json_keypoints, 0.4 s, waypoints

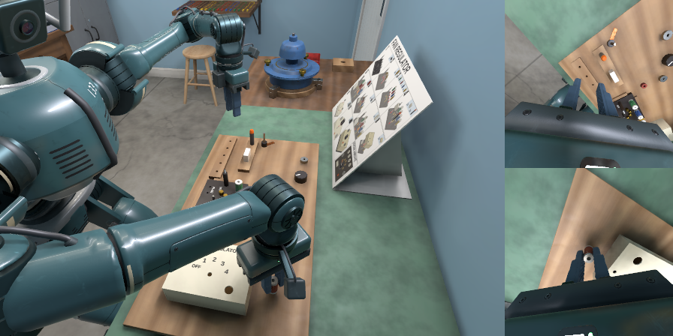R 529 -154 47, 0 0 -100, -77 -64 0, 17. L 353 280 142, 0 -1 -100, 68 -73 1, 30. Base. Camera 560 -424 548, -17 74 -65, 98 20 -3
{"right": {"points": [529.0, -153.9, 166.6, 543.6, -141.8, 46.7, 515.0, -165.5, 46.6]}, "left": {"points": [352.8, 281.3, 261.9, 369.8, 261.9, 142.1, 335.8, 298.6, 141.8]}, "base": [0.0, 0.0, 0.000]}

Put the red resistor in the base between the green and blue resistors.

{"right": {"points": [500.1, -109.0, 216.6, 512.9, -97.8, 96.6, 486.8, -119.5, 96.6]}, "left": {"points": [353.4, 282.7, 261.3, 369.3, 262.2, 141.5, 335.6, 299.2, 141.2]}, "base": [-0.2, 0.0, 0.000]}
